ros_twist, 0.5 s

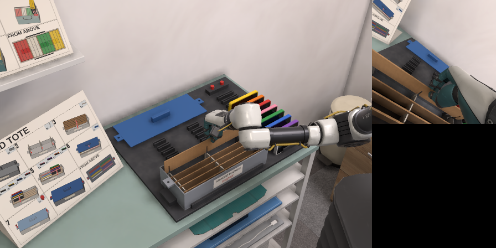R 403 -487 128, 9 -11 -99, 57 -81 14, 0, tips 15 41 123, 23 52 125, 6 52 125, -10 43 56, -22 41 51. Base. Camera 508 535 1106, -1 -75 -67, -100 3 -1

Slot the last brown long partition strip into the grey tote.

twist: {linear: {x: 0.000, y: 0.000, z: -0.047}, angular: {x: 0.00, y: 0.00, z: 0.00}}
gripper: {position: 0.000}
thumb: {thumb_x: 0.000, thumb_y: 0.000, thumb_z: 0.000}
index: {index_x: 0.000, index_y: 0.000, index_z: 0.000}
middle: {middle_x: 0.000, middle_y: 0.000, middle_z: 0.000}
ring: {ring_x: 0.000, ring_y: 0.000, ring_z: 0.000}
little: {little_x: 0.000, little_y: 0.000, little_z: 0.000}
cmd_vel: {linear: {x: 0.000, y: 0.000}, angular: {z: 0.000}}
